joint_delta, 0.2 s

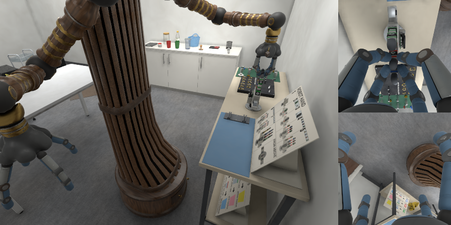R joints -13 -52 75 128 52 -102 -129, 50 -639 981, 0 0 -100, 0 100 0, 195, tips 0 -110 179, 109 0 179, 0 109 179, -109 0 179. L joints 64 67 -93 104 66 -94 82, 641 368 1030, 0 2 -100, -74 -68 -2, 25, tips 0 20 178, 22 -1 178, 1 -24 179, -22 0 178. Torso joints 504. Base. Camera 581 -784 1448, -37 74 -56, 90 43 -3

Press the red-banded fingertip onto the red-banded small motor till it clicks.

Rt500500500i500500500m500500500r500500500 L500501501500501499500507t500505500i504501500m500498500r496500500 B500500500
